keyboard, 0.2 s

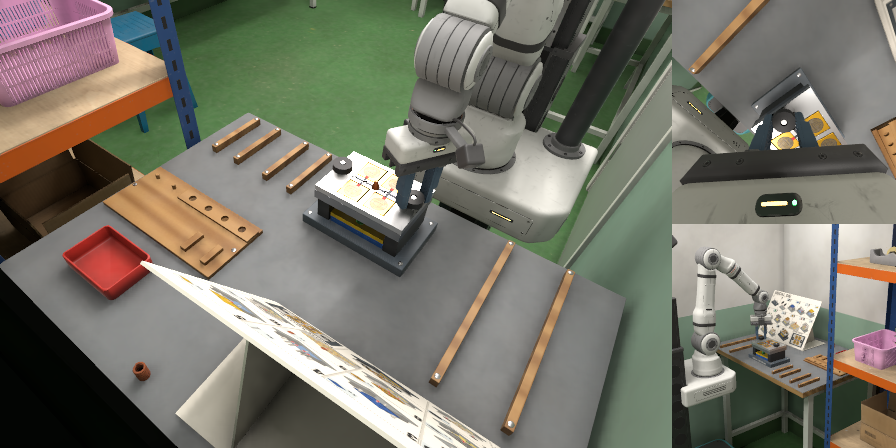R 143 432 458, 0 100 0, -92 0 -39, 31. Camera 545, 4 74 67, 100 -6 0

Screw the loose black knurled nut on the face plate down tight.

> e24 x30
